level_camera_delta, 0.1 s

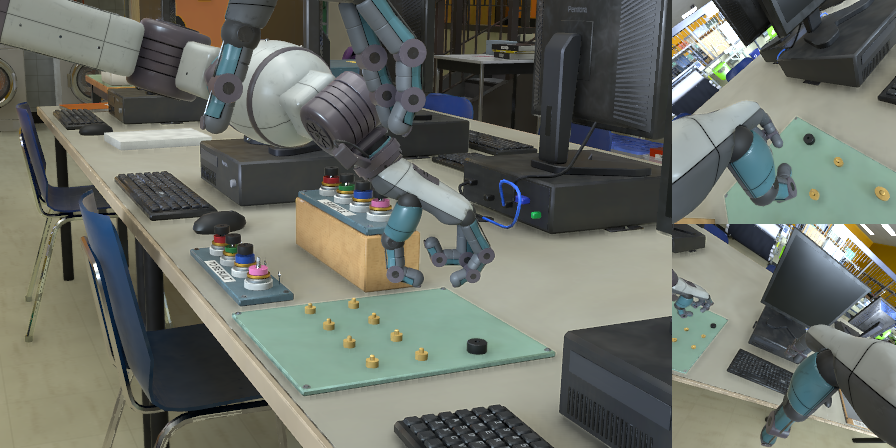R -22 86 750, 0 100 0, 98 0 20, 119, tips 21 -14 152, 30 130 154, 6 130 155. L 131 359 1168, 3 100 0, -100 3 0, 17, tips 24 -32 134, 25 -85 135, 9 -54 93. Base. Camera 428, 0 23 97, 100 -1 0

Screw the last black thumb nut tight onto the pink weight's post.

R500500500500500500500 L533512468501495499500t500500500i500500500m500500500 B500500500
